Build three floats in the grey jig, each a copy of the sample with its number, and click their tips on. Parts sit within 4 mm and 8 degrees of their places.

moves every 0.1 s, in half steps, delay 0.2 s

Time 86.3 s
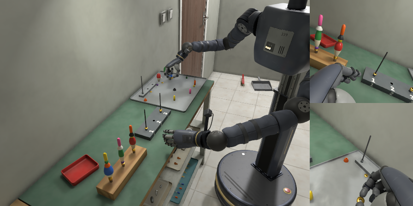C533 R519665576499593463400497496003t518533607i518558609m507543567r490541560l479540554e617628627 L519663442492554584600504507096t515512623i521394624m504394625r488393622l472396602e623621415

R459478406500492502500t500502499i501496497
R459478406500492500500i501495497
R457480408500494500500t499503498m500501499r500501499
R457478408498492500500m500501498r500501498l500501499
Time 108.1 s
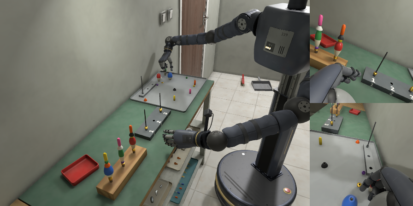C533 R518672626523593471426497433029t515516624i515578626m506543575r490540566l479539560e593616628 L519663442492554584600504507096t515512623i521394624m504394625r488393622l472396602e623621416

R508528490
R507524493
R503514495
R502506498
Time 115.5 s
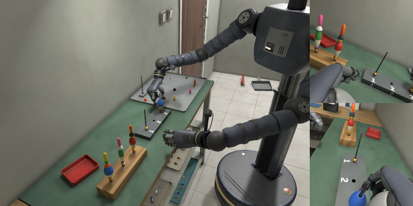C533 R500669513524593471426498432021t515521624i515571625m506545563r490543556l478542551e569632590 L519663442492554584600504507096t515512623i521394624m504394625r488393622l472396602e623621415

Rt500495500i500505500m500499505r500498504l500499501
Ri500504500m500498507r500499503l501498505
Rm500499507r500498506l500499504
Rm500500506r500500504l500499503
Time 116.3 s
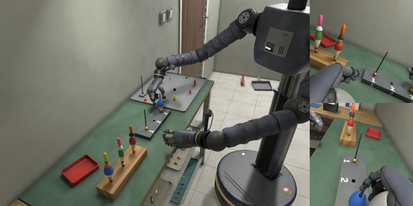C533 R499667514524593471426498432029t515516624i515577625m506543573r490541564l478540557e569631591 L519663442492554584600504507096t515512623i521394624m504394625r488393622l472396602e623621415

R487444529500502500500l500500502
R492460554500508500500r500499501
R498482580500514500500r500499501l500500501
R504498599500518500500
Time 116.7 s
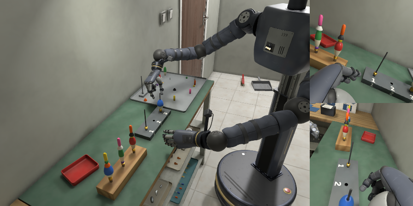C533 R497656521523593470424498435029t515516624i515577625m506543574r490541566l478540559e568627596 L519663442492554584600504507096t515512623i521394624m504394625r488393622l472396602e623621415

R505504605498522500500
R505506607500522500500
R507506606500522498500
R505508607500522500500
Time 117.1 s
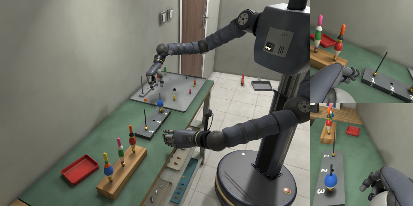C533 R497657544518593467415497447029t515516624i515577625m506543574r490540566l478539559e577623612 L519663442492554584600504507096t515512623i521394624m504394625r488393622l472396602e623621415

R505508607500522500500
R505508607500522500500
R505508607502522500500
R507508606502522500500
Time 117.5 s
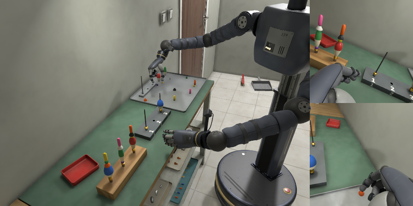C533 R498658568511593464407497463029t515516624i515577625m506543574r490540566l478539559e588618624 L519663442492554584600504507096t515512623i521394624m504394625r488393622l472396602e623621415

R507508604500522500500
R507508604500522498500
R505508607502522498500
R505508607502522500500e531496513
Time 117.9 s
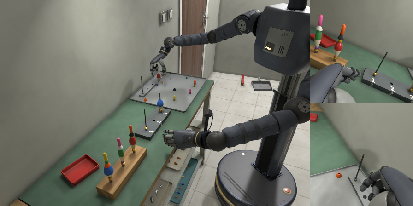C533 R499660591505592462402497480029t515516624i515577625m506543574r490540566l478539559e598616630 L519663442492554584600504507096t515512623i521394624m504394625r488393622l472396602e623621415

R505510605500522500500e526498510
R506518603500522500500
R507526592502520500500
R502534557502514500500
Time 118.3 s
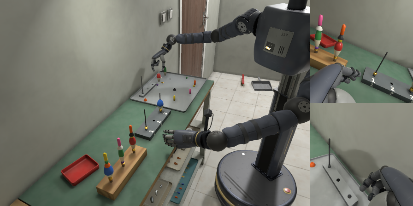C533 R500662615499592462400497497029t515516624i515577625m506543574r490540566l478539559e604616632 L519663442492554584600504507096t515512623i521394624m504394625r488393622l472396602e623621415

R499538518502508500500
R500524500
R500508498
R500500500500500500500
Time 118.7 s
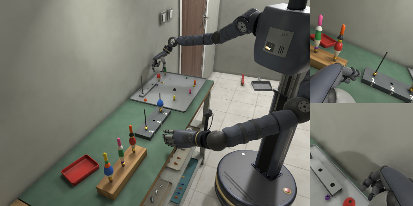C533 R500669623496593463400498504029t515516624i515577625m506543574r490540566l478539559e605619631 L519663442492554584600504507096t515512623i521394624m504394625r488393622l472396602e623621415

hold
R500500498t500503500i500498500
R499510494t500505500i500496500m500500499r500500499
R501522492t500502500i500498500m499500500r499500500
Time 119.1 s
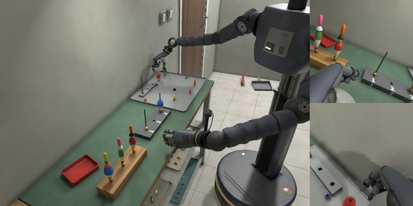C533 R500670623496593463400498504029t515516624i515577625m506543574r490540566l478539559e605619631 L519663442492554584600504507096t515512623i521394624m504394625r488393622l472396602e623621415

R500530490t500504500i500497500m500500499r500500499
R500530488t500499500i500501500m500500501r500500501
R500524490
R501514494
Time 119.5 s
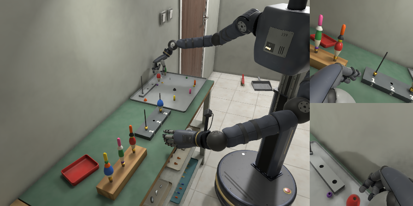C533 R500675620496593463400498504023t516520624i515574625m506543574r490540566l478539559e604621629 L519663442492554584600504507096t515512623i521394624m504394625r488393622l472396602e623621415

R499506496
R500502498
hold
hold
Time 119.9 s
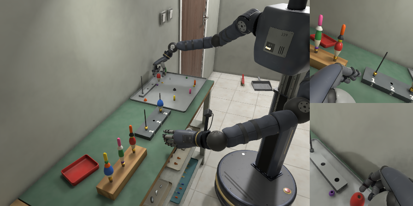C533 R500677619496593463400498504026t515518624i515575625m506543575r490540567l478539559e604622628 L519663442492554584600504507096t515512623i521394624m504394625r488393622l472396602e623621415

Rt500505500i500496500
hold
Rt500505500i500496500
Rt500504500i500496500
Rt499504500i499496500
Rt499504500i499496500
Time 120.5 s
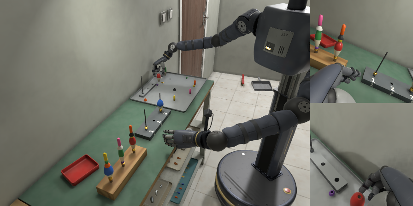C533 R500677619496593463400498504019t516524624i516571625m506543575r490540567l478539559e604623628 L519663442492554584600504507096t515512623i521394624m504394625r488393622l472396602e623621415

Rt500505500i500495500
Rt500502500i500498500r500500499
Rt501505498i501494498m500500498r500500498l501500499
Rt501507498i501493498m500500497r500500497l501500497
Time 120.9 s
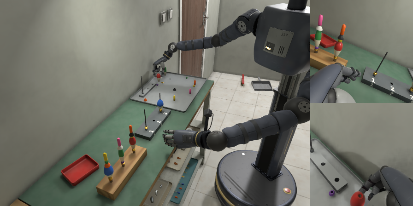C533 R500677619496593463400498504014t515527625i515568626m506543575r490540567l478539559e604622628 L519663442492554584600504507096t515512623i521394624m504394625r488393622l472396602e623621415

R500494500t501509498i501492498m500500497r500500497
R500482500m500500497r500500497l500500497
R500472500m500500497r500500497
R502468500i501492498m500500497r500500497l500501498
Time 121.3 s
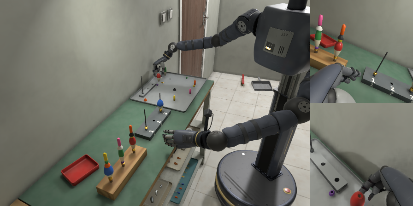C533 R500676619496593463400498504013t515527624i515567625m506543572r490540563l479540557e604622629 L519663442492554584600504507096t515512623i521394624m504394625r488393622l472396602e623621415

R498462490500498500500m500500497r500500497l501501498
R495458474500496500500i501491498m500500497r500501497l501501498e498478513
R491458449500494500500t500509498m500500497l500501498e492478510
R485466419500490500500e480484504
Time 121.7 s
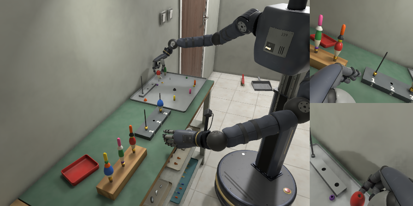C533 R500669618497593463400498503013t515528624i515567625m506544568r490540560l479541554e604618631 L519663442492554584600504507096t515512623i521394624m504394625r488393622l472396602e623621415

R481472404500488500500m500500497r500501498l500501498
R480472400498486500500
R482474400498486500500
R482474400500488500500t501509498m500501499r499501499
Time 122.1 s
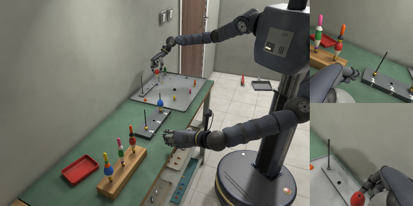C533 R496662600500593463400498495013t515528624i515567625m506544564r490541557l478542551e599615631 L519663442492554584600504507096t515512623i521394624m504394625r488393622l472396602e623621415

R482472400500488500500
R482472400498486500500
R482474400498486500500
R480474400500488500500
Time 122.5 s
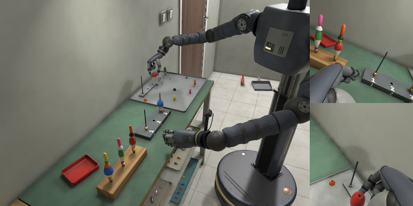C533 R492656577504593463401498485013t515528624i515567625m506545563r490542556l478542551e588614627 L519663442492554584600504507096t515512623i521394624m504394625r488393622l472396602e623621415

R480474400500488500500
R482474402498486502500
R482474402498486502500
R482474400500488500500
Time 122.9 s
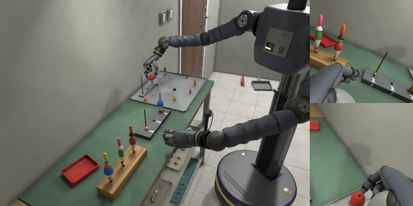C533 R488650555508593463403498475013t515528624i515567625m506545563r490542556l478542551e576618616 L519663442492554584600504507096t515512623i521394624m504394625r488393622l472396602e623621415

R481474398500488500500
R480474400500488500500
R480474400500488500500
R482474400500486502500
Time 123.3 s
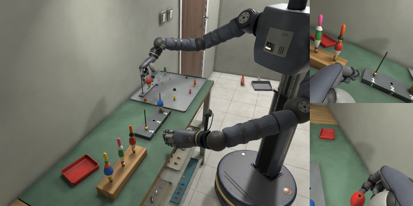C533 R484644532511593464406498465013t515528624i515567625m506545563r490542556l478542551e565620599 L519663442492554584600504507096t515512623i521394624m504394625r488393622l472396602e623621415

R482474400498486502500
R482472400498488500500
R482474400500488500500
R482476400500488502500
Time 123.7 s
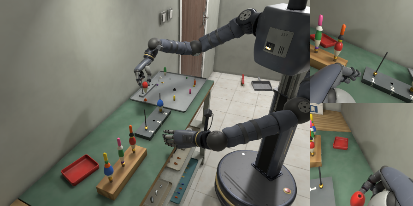C533 R480639510515593465410498456013t515528624i515567625m506545563r490542556l478542551e555618581 L519663442492554584600504507096t515512623i521394624m504394625r488393622l472396602e623621415

R489482404500490502500
R497492413500492500500
R504506430500494500500
R510514452
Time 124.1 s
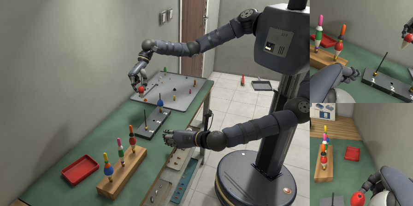C533 R477634488518593467415498448013t515528624i515567625m506545563r490542556l478542551e550612562 L519663442492554584600504507096t515512623i521394624m504394625r488393622l472396602e623621415

R511514474498500502500
R506508491
hold
hold
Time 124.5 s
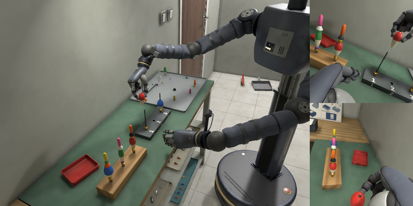C533 R479637479518593467416497446013t515528624i515567625m506545563r490542556l478542551e550613557 L519663442492554584600504507096t515512623i521394624m504394625r488393622l472396602e623621415

hold
R503502495
R504504491
R506508487
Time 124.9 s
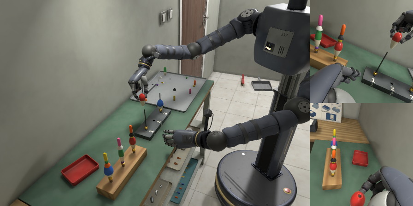C533 R479637478518593467416497446013t515528624i515567625m506545563r490542556l478542551e550613557 L519663442492554584600504507096t515512623i521394624m504394625r488393622l472396602e623621415

R508508486
R506510491
R501510496
R500510500
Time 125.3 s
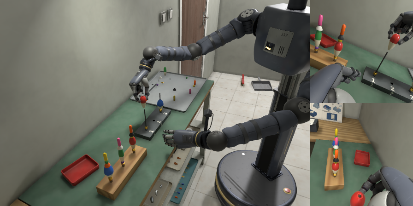C533 R480639476518593467416497446013t515528624i515567625m506545563r490542556l478542551e551614556 L519663442492554584600504507096t515512623i521394624m504394625r488393622l472396602e623621415

R500510502
R500512502
R500514500
R502520500
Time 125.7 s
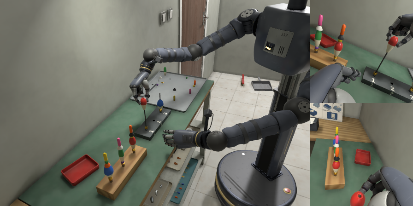C533 R480642476518593467416497446013t515528624i515567625m506545563r490542556l478542551e551615556 L519663442492554584600504507096t515512623i521394624m504394625r488393622l472396602e623621415

R502526500
R502538500
R502546500
R500554500
